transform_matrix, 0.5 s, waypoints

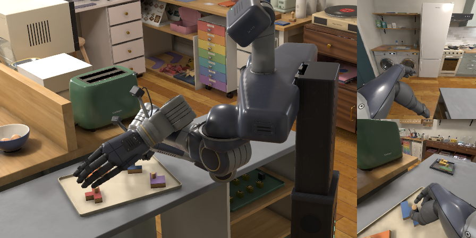R 555 -238 46, 53 -14 -83, -26 -97 -1, 11, tips 15 28 124, 15 65 126, 7 43 74, -10 40 66, -21 39 59. L 355 374 361, 68 1 -74, -23 -95 -22, 96, tips 15 12 123, 21 -106 124, 4 -106 125, -13 -107 122, -28 -104 102. Base. Camera -271 1467 1038, 32 -85 -41, -94 -33 -5
right matrix: 0.805 -0.260 0.533 0.555 -0.220 -0.965 -0.139 -0.238 0.551 -0.006 -0.835 0.046; gripper: 0.011; thumb: 0.015 0.028 0.124; index: 0.015 0.065 0.126; middle: 0.007 0.043 0.074; ring: -0.010 0.040 0.066; little: -0.021 0.039 0.059
left matrix: 0.700 -0.229 0.677 0.355 -0.319 -0.948 0.009 0.374 0.639 -0.222 -0.736 0.361; gripper: 0.096; thumb: 0.015 0.012 0.123; index: 0.021 -0.106 0.124; middle: 0.004 -0.106 0.125; ring: -0.013 -0.107 0.122; little: -0.028 -0.104 0.102
base: 0.000 0.000 0.000

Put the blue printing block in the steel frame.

right matrix: 0.805 -0.260 0.533 0.555 -0.219 -0.966 -0.140 -0.238 0.551 -0.004 -0.835 0.038; gripper: 0.000; thumb: 0.015 0.032 0.124; index: 0.016 0.058 0.125; ring: -0.010 0.040 0.065; little: -0.022 0.039 0.059
left matrix: 0.699 -0.229 0.678 0.355 -0.319 -0.948 0.009 0.375 0.640 -0.222 -0.735 0.361
